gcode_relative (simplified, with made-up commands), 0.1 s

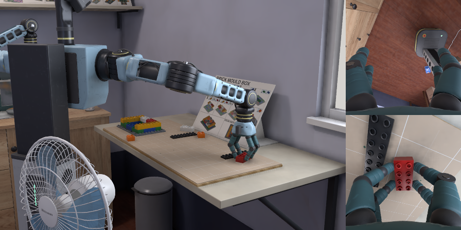R 261 -644 33, 0 -1 -100, -21 -98 0, 29, tips 19 -22 131, 19 23 132, -19 24 131, -19 -22 132. L 286 419 299, 0 0 -100, 0 -100 0, 112, tips 19 66 131, 19 -66 131, -19 -66 131, -19 66 131. Base. Camera -1150 -1039 510, 88 43 -22, 44 -90 -1

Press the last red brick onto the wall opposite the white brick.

T1 G91 G1 X0.0 Y0.0 Z0.0 A0.0 B0.0 C0.0 S12.5
T1 M100 (thumb) 0.0 7.0 -2.9
T1 M100 (index) 0.0 -12.2 -4.8
T1 M100 (middle) 0.0 -9.4 -4.3
T1 M100 (ring) 0.0 11.0 -5.3
